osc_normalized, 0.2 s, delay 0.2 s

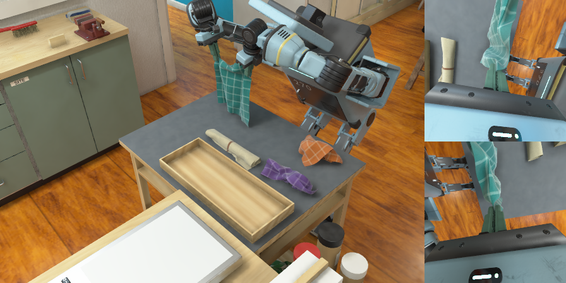R 417 -274 1094, -8 26 -96, 100 -1 -8, 3. L 416 -88 1094, -14 -31 -94, -99 1 15, 2. Base. Camera 1425 945 1890, -48 -62 -62, -76 65 -6

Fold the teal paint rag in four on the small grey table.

[0.000, 0.000, 0.000, 0.000, 0.000, 0.000, 0.91, 0.000, 0.000, 0.000, 0.000, 0.000, 0.000, 0.93, 0.000, 0.000, 0.000]
